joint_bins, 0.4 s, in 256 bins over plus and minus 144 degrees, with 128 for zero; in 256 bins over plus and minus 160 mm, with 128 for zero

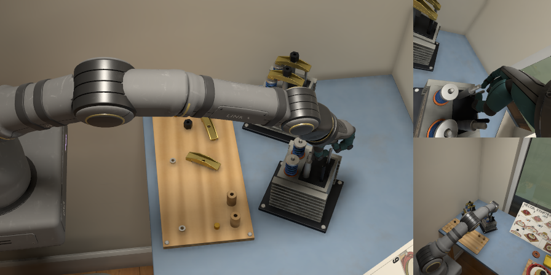R joints 20 58 27 61 -8 31 -26, 681 1 119, 0 0 -100, 94 35 0, 6, tips 15 26 90, 15 53 92, 6 37 62. Torso joints 579. Base. Camera 355 -720 1071, 8 64 -77, 99 -12 0

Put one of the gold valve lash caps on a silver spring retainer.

128 125 128 128 128 131 129 38 128 125 128 128 130 127 128 128 128 128 128 128 128
